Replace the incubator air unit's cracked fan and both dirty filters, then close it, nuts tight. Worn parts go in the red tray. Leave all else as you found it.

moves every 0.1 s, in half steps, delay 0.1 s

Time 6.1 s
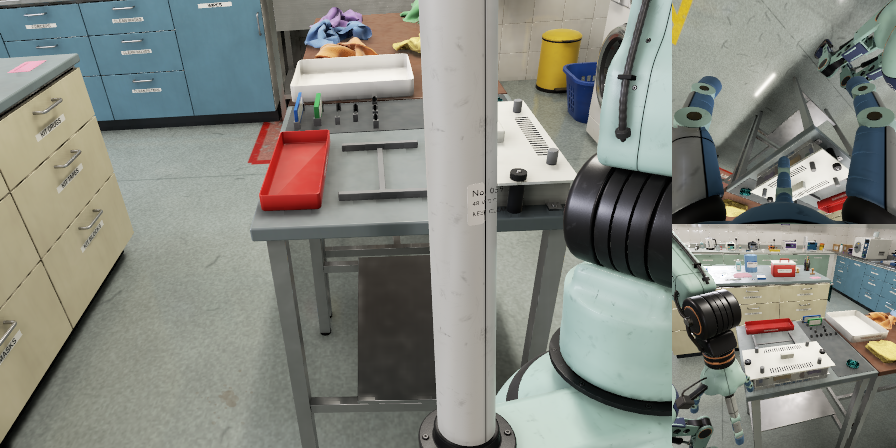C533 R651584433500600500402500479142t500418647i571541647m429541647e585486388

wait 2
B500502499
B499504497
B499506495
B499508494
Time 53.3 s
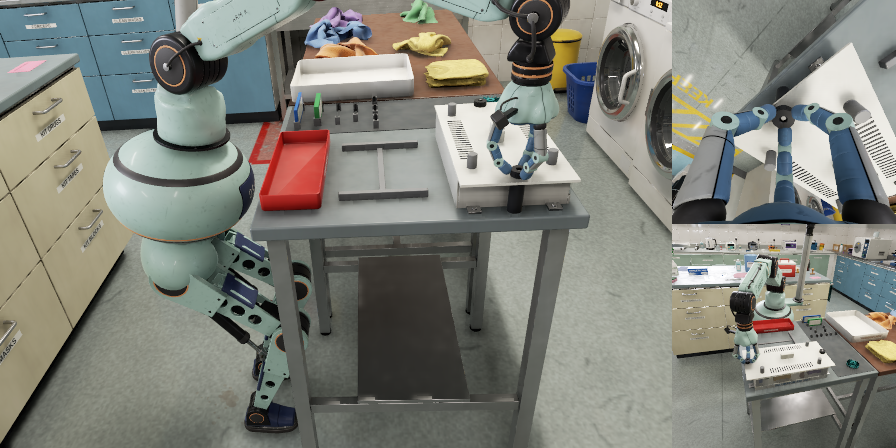C533 R572609455500600501441500580020t500481647i516509647m485510646e496532494

R501492498498432499500
R501488498
R501482498500498500500
R501478498t500507497i492491495m504496498
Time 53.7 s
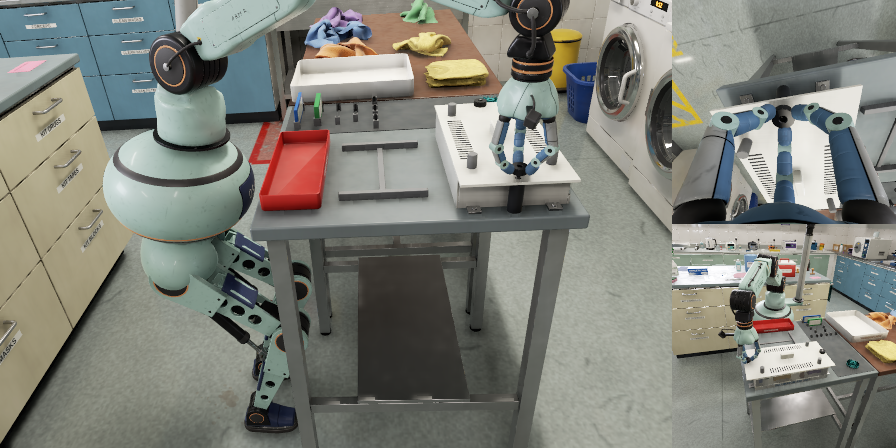C533 R572606455500600500426500567020t500481647i516509647m486509645e495531494

R500486500m503496498
Rt500508496
Rt500509496
hold
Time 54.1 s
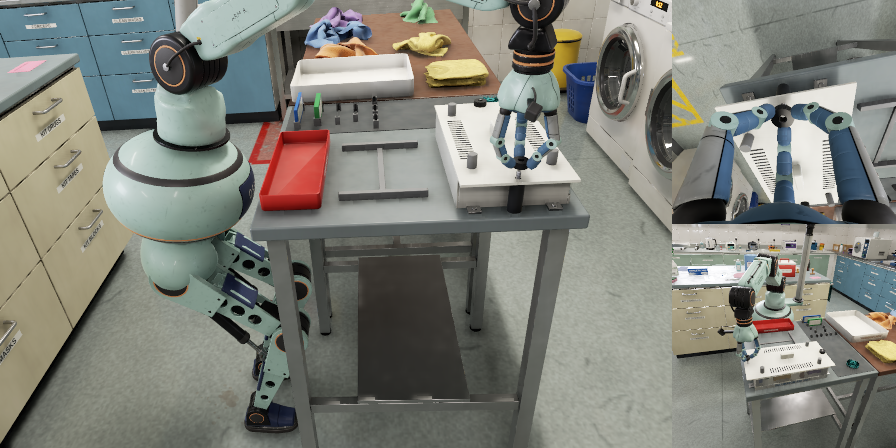C533 R572605455500600500426500567021t500480647i516508647m485509646e495531494

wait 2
Rt500510496i490492494m504495497
R500502500
Ri490491494
hold
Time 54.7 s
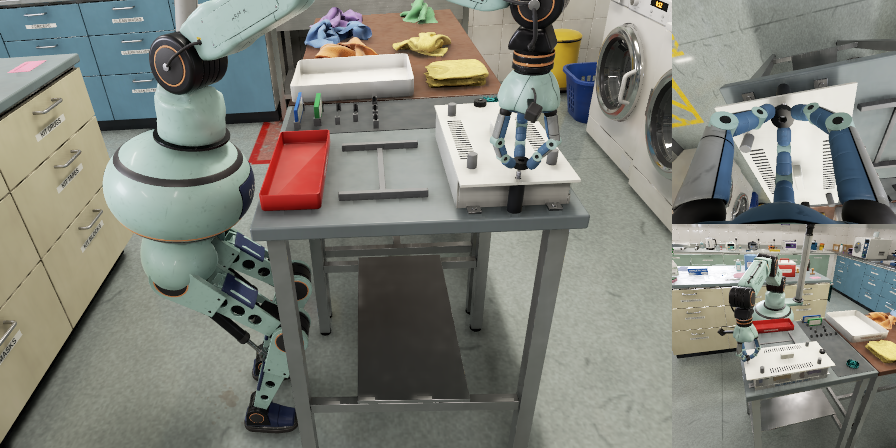C533 R572605455500600500426500567021t500480647i515509646m485508645e495531494

Rm505495497
Rt501511495
R499494502500502500500i490490494m506495497
R500482506500506500500i489490494
R496472526500524500500m506494497
R490472556500556500500
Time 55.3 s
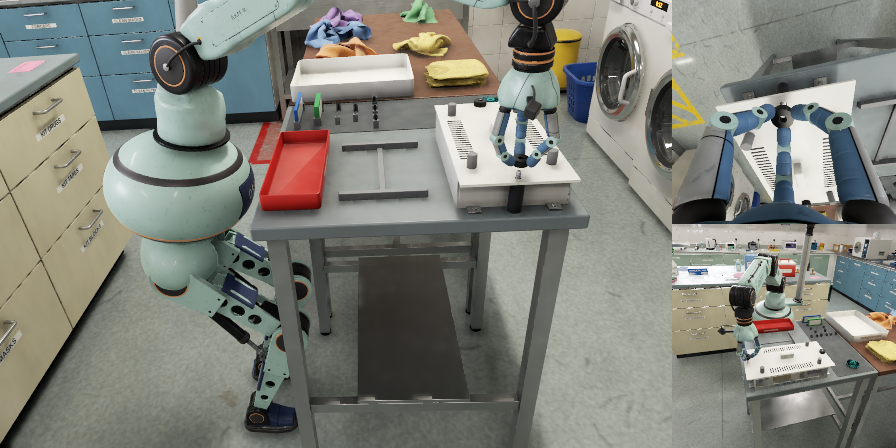C533 R572602456500600500429500571021t500480647i515509646m485509645e494528496

R486478582500582500500i489489493
R481490597499598502500
R481498603499606502500
R480500605500608500500
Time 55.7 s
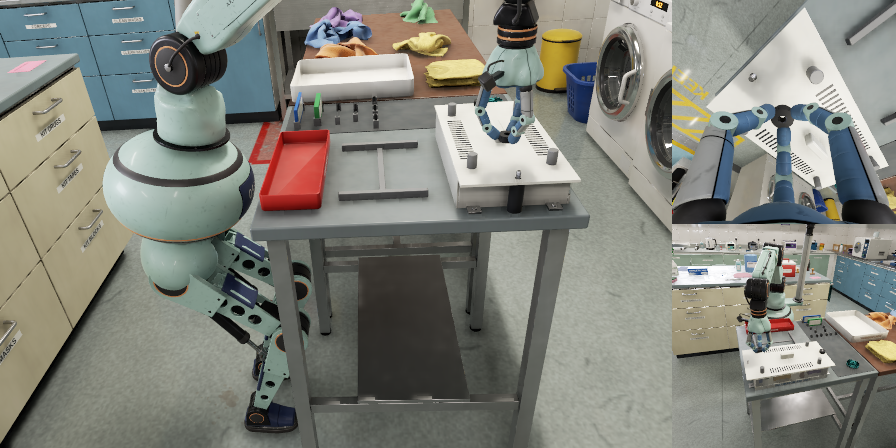C533 R567599477500600500497500600020t500480647i516508646m485508645e488514507

R480502605502610501500
R480502605502610501500
R482502606500610500500
R480500605499610502500
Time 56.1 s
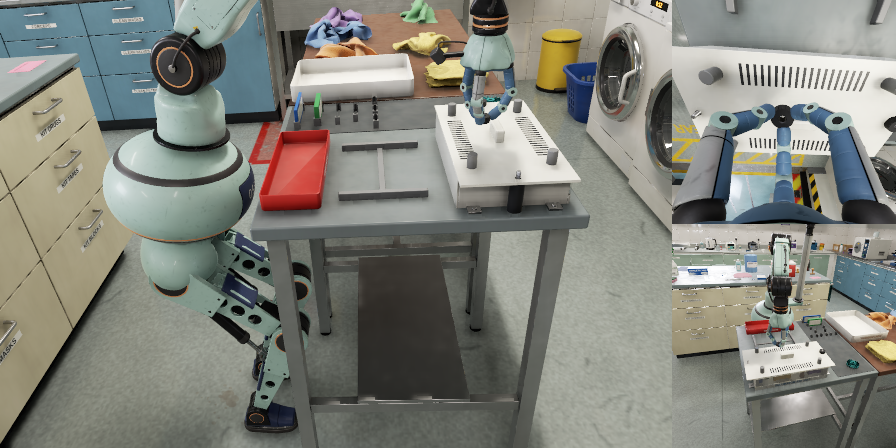C533 R563599498501600500565500576020t500480647i516508646m485508645e482506518

R481500603502608501500
R482502606502612501500
R480502605502610501500
R480502605500610500500
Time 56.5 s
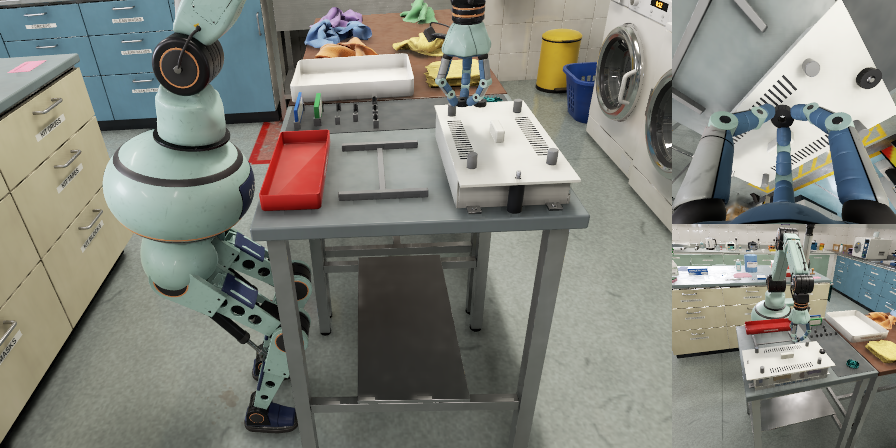C533 R558600521500600500600500503020t500480647i516508646m485508645e478501527

R480502605500610500500
R480502605502610501500
R481504603502610501500
R481506603500610500500
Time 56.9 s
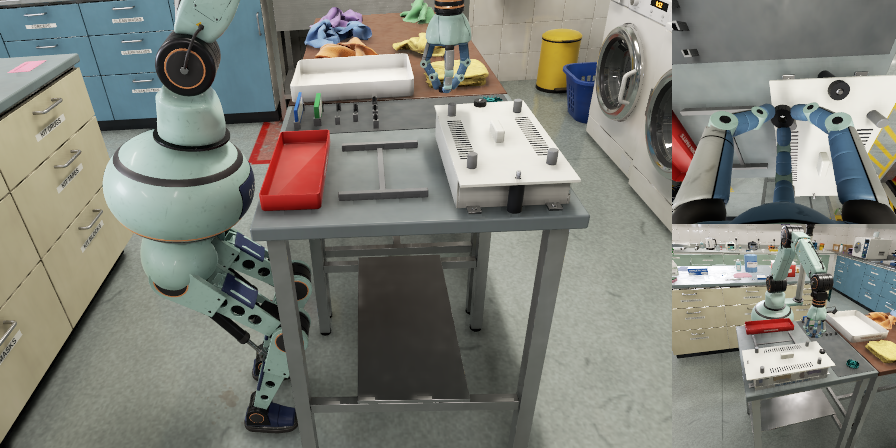C533 R553600545500600500570500428020t500480647i516508646m485508645e476500535

R482518597500602500500
R486536582500586500500
R489560558500564500500t501512495m505495497
R494582532503534499500
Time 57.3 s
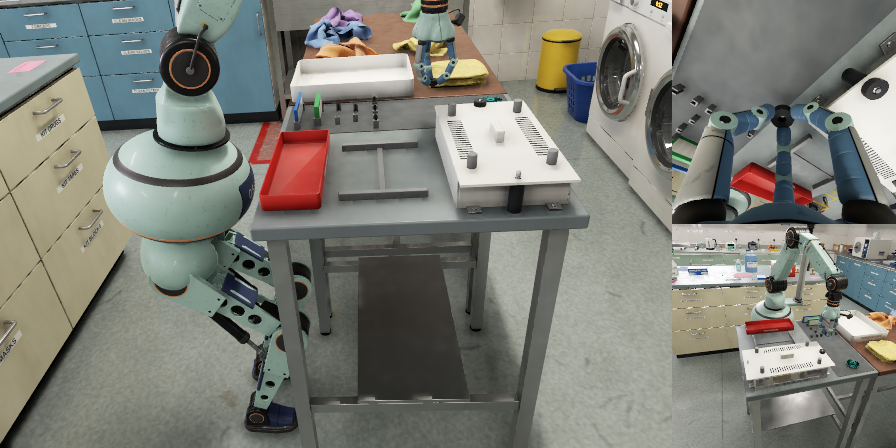C533 R549608565500600499502499400020t500480647i516508646m485508645e478503542

R498582512503512499500
R499572502
R500554500
R500534500
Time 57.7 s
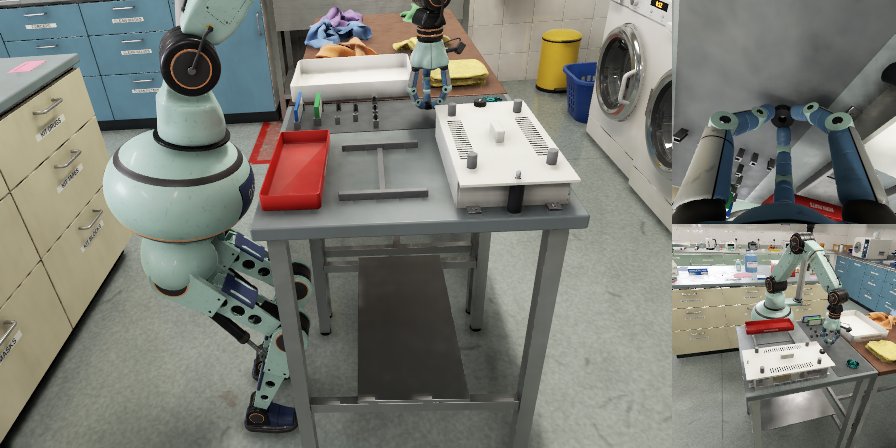C533 R549623567500600500496500400020t500480647i516508646m485508645e484508544

R498520499
hold
Rt501512495m504494498
hold
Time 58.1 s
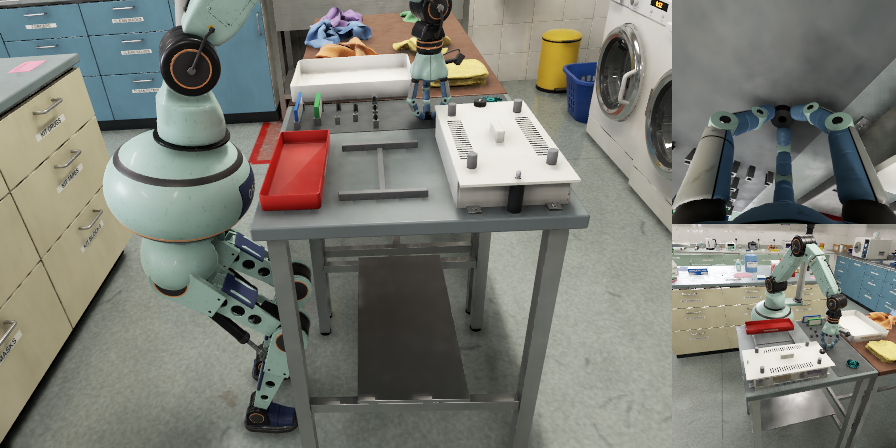C533 R549626567500600500496500400020t500480647i515508646m485508645e485509545

hold
Rt500506498i494494497m502497499
R500500500t500501500i499500500m501500500
Rt500498500i502501500m498501500
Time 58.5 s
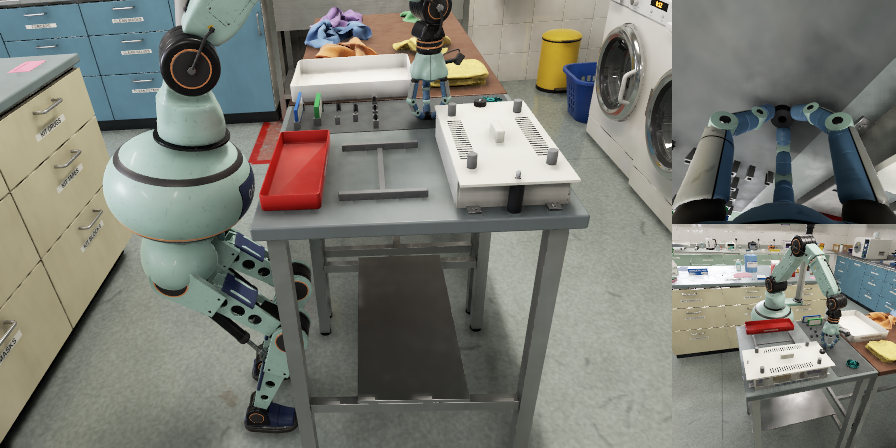C533 R549626567500600500496500400022t500479647i516509647m484508646e485509545

Rt500496500i504502500m496502500
Rt500494499i507503499m494503499
Rm495503500
Rt500498500
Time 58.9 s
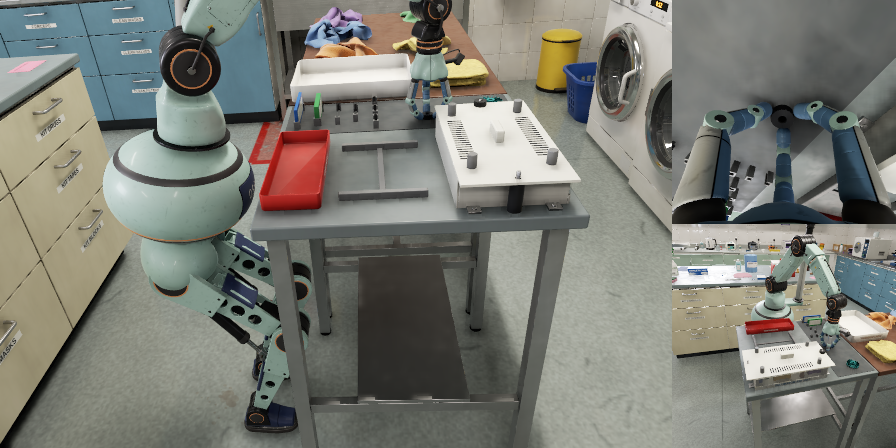C533 R549627567500600500496500400034t500473646i522512646m479512646e485509545

Ri501501500
Rm499501501
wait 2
R500488500
R501472498
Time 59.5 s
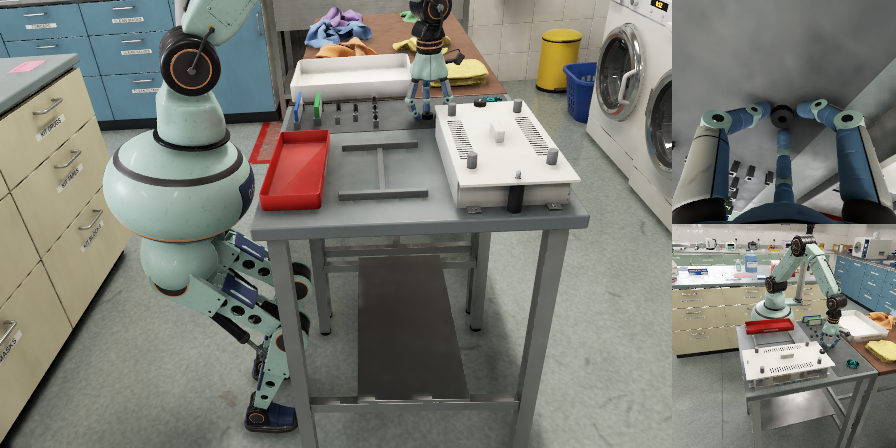C533 R549626567500600500496500400036t500474647i522513646m477513647e484509544

R501450498500502500500
R506432496500506500500t500498500i502501501m498501500
R515422488500518500500
R524422478500532500500
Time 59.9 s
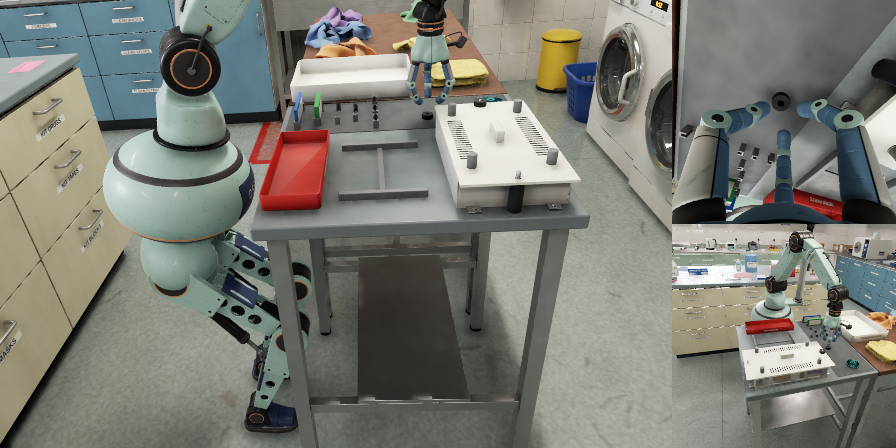C533 R550612566500600500490500401038t500472647i524513647m476513647e480504542

R540436463500552500500i501501500
R553460448500570500500
R565480437500586500500
R569494432500594500500
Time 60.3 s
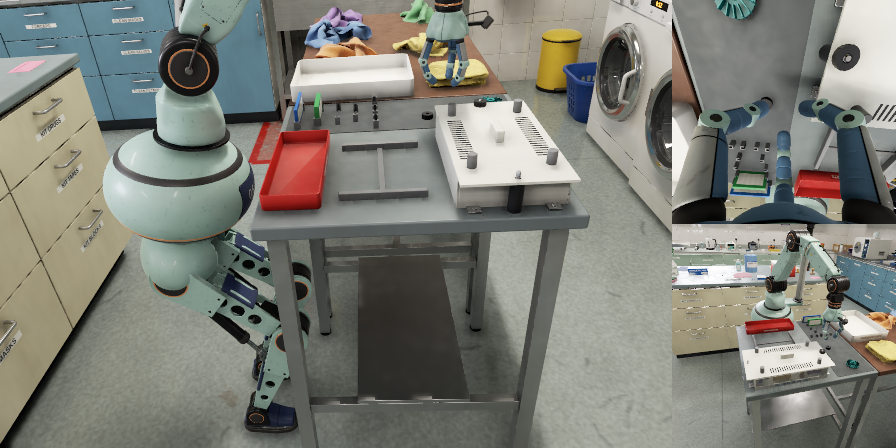C533 R563601553500600501435501424040t500472647i524514647m476514647e483506538

R566502435500590500500
R556502445498578499500
R540502461498556499500
R525500475498534499500
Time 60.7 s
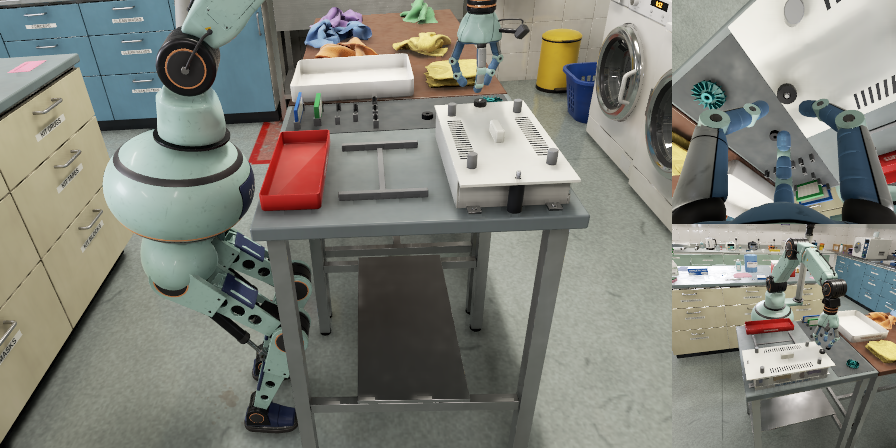C533 R574602543500600501407500464040t500472647i524514647m476514647e491514534

R510500489500516500500
hold
hold
hold
hold
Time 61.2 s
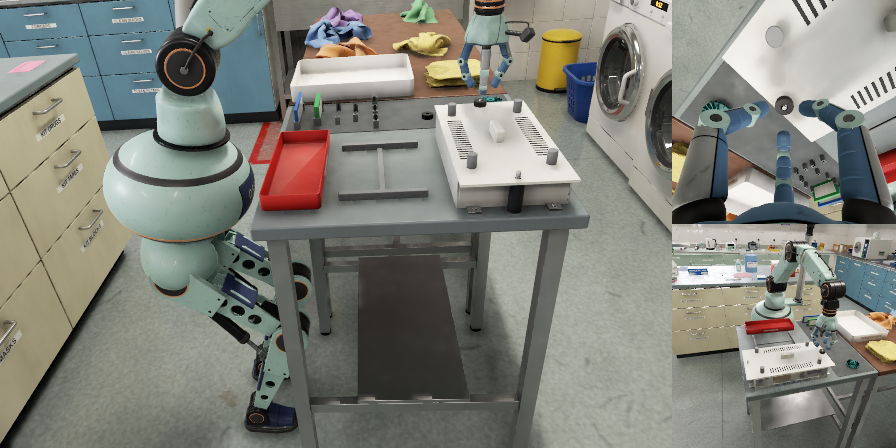C533 R575602542500600501404500470040t500472647i524514647m476514647e492515534

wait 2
R497512501498498499500
R497524503
R497532501
R498534499t500506500i495497500m505498500
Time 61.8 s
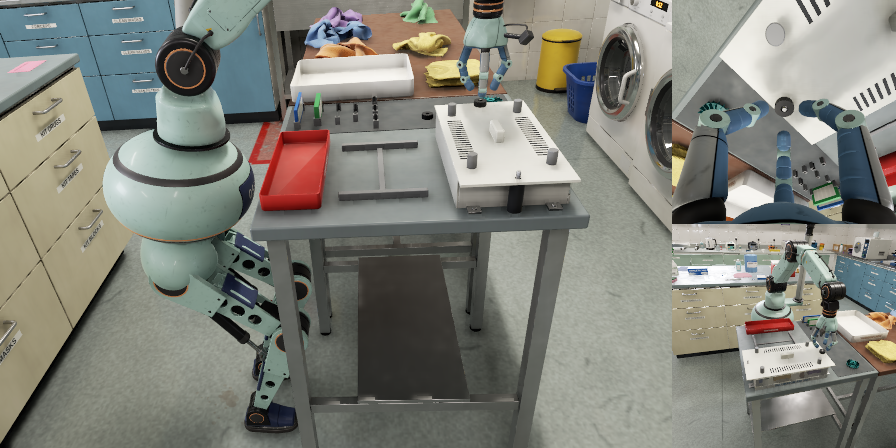C533 R575605542501600500405500470040t500472647i524514647m476514647e492516534

R498532499
R500524500t500506500m505497500
R500514500t500506500i495497500m505497500
Rt500505500i495497500m504497500
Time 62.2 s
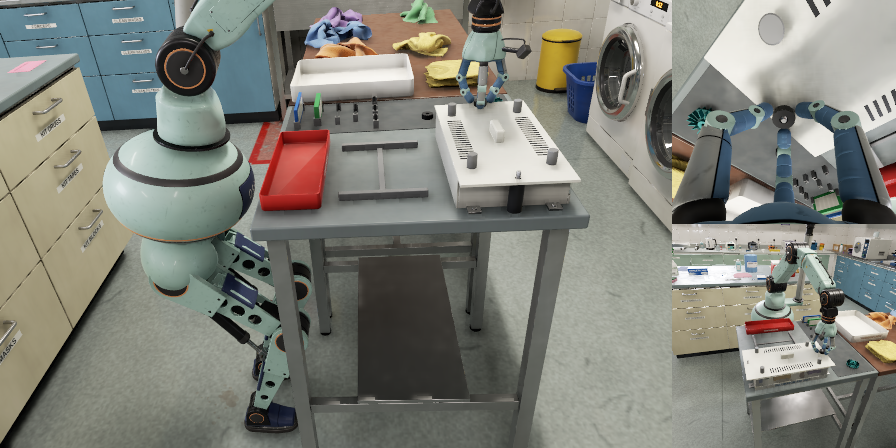C533 R575611542501600500405501470029t500478647i520511647m480512647e494517534

Rt500505500m504497500
Rt500501500i495497500m502499500
Rt500504498i495497498m505497498
Rt500509496i489494494m512493494
Rt500515493i483491490m518490490
